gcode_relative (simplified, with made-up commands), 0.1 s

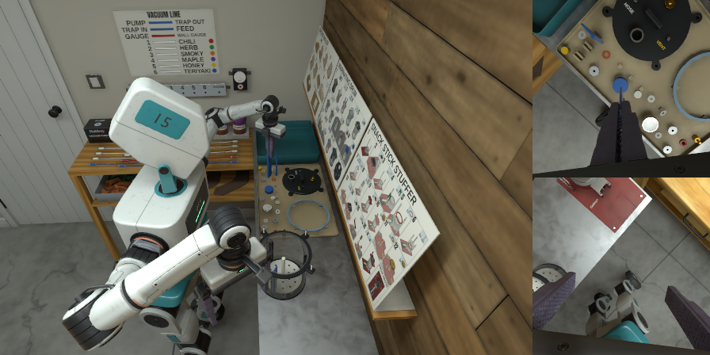R 359 -338 1294, 0 0 -100, -72 -70 0, 128. L 317 496 1086, 1 1 -100, 91 -41 0, 3. Base. Camera 481 -702 1997, -11 75 -66, 99 15 -1

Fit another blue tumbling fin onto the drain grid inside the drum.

T2 G91 G1 X1.9 Y-9.2 Z3.8 A0.0 B0.1 C-2.3 S0.0
